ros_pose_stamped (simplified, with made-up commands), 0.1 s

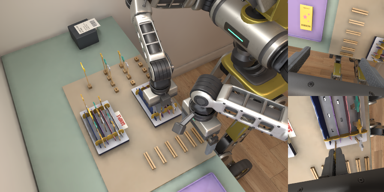R 412 8 105, 1 1 -100, -100 1 -1, 3. L 404 207 221, 0 0 -100, -2 -100 0, 110. Base. Camera 684 481 920, -24 -55 -80, -88 47 -6
right_pose: {position: {x: 0.4119, y: 0.0079, z: 0.1052}, orientation: {x: -0.703, y: 0.711, z: -0.001, w: 0.005}}
right_gripper: {position: 0.0031}
left_pose: {position: {x: 0.4042, y: 0.2069, z: 0.2210}, orientation: {x: 1.000, y: -0.008, z: 0.001, w: 0.001}}
left_gripper: {position: 0.1099}
base: {forward: 0.0000, left: 0.0000, turn_left: 0.000}

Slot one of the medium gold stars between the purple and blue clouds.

right_pose: {position: {x: 0.4128, y: 0.0080, z: 0.1030}, orientation: {x: -0.703, y: 0.711, z: 0.002, w: 0.001}}
right_gripper: {position: 0.0001}
left_pose: {position: {x: 0.4041, y: 0.2069, z: 0.2210}, orientation: {x: 1.000, y: -0.008, z: 0.001, w: 0.001}}
base: {forward: -0.0001, left: 0.0000, turn_left: 0.000}
